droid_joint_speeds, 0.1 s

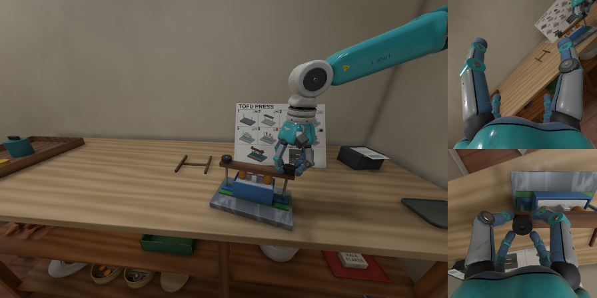R joints 58 85 -77 121 -98 68 -123, 360 -381 153, 1 0 -100, 99 -11 1, 42, tips 0 -27 123, 28 0 123, 0 28 123, -27 0 124. L joints -8 37 35 134 -70 66 -123, 343 318 389, 59 -80 -7, -80 -59 5, 126, tips 0 73 123, 73 0 123, 0 -73 123, -73 0 123. Torso joints 613. Base. Head -31 24. Camera 154 -48 362, 78 -47 -41, -52 -85 0

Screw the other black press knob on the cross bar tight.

[0.01, -0.04, -0.01, -0.03, -0.01, 0.01, -2.19, 0.67, 0.000, 0.000, 0.000, 0.000, 0.000, 0.000, 0.000, 0.000, 0.000, 0.000, 0.000, 0.000, 0.00, 0.00, 0.00, 0.00, 0.00, 0.00, 0.00, 0.00, 0.000, 0.000, 0.000, 0.000, 0.000, 0.000, 0.000, 0.000, 0.000, 0.000, 0.000, 0.000, 0.000, 0.000, 0.000, 0.00, 0.00, 0.00]
